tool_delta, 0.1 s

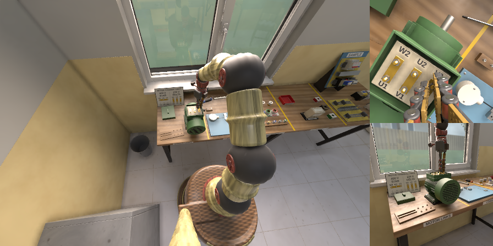R 108 745 599, 0 100 -1, 73 1 69, 6. Camera 950, 0 86 51, 100 0 0

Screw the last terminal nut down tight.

R500500498499500500515
